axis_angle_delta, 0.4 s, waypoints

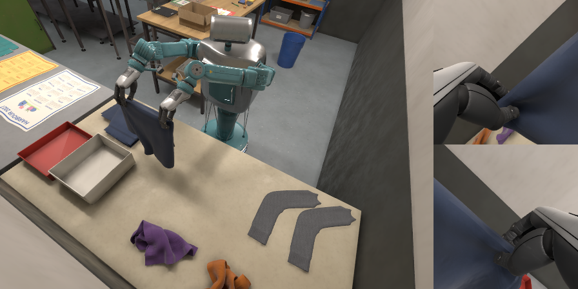R 761 -123 1109, 34 0 -94, 94 1 34, 3, tips 16 40 123, 22 59 125, 5 58 126. L 759 85 1108, 33 0 -94, -94 -1 -33, 2, tips 19 -41 123, 22 -59 126, 5 -57 125. Base. Camera 1141 490 1684, -55 -27 -79, -52 85 7

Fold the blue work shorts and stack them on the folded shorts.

right position: -0.1 -0.1 0.1; rotation: 0.73 -0.68 0.10 0.1; gripper: 0.0; thumb: 0.4 3.5 -2.0; index: -0.2 -2.5 -1.2; middle: 0.0 -1.4 -0.7
left position: -0.1 -0.1 0.1; rotation: 0.65 -0.62 0.43 0.1; gripper: 0.0; thumb: 0.1 -3.5 -1.9; index: -0.3 2.6 -1.3; middle: -0.1 1.3 -0.7
base: 0.1 -11.7 0.0
